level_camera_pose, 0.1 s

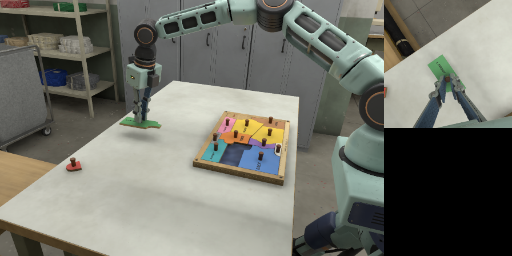R -164 407 894, -14 98 12, 61 -1 79, 13. Base. Camera 1335, 1 45 89, 100 -2 0
R459602474486598512561499579013 B500500500

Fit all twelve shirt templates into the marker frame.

R471598469484598507541500591000
